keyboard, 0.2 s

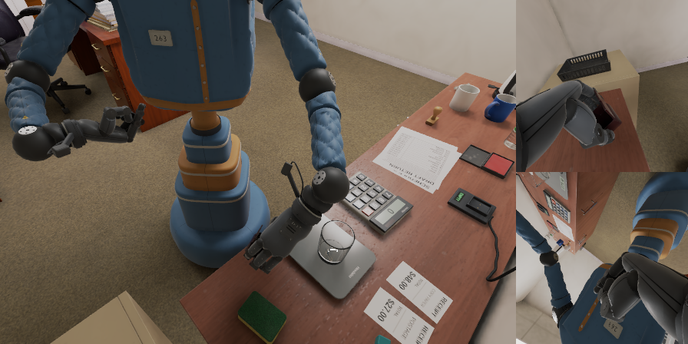R -284 355 568, 66 -50 56, 39 86 32, 0, tips 23 44 81, 23 47 124, 6 44 75, -13 40 67. L 7 567 317, -34 92 19, 57 3 82, 44, tips 16 -16 123, 26 -78 125, 6 -76 124, -15 -71 121. Camera 678, 0 71 70, 100 0 0

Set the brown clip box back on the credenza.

L> a16 f9 s2 k3 e5 l6 x15
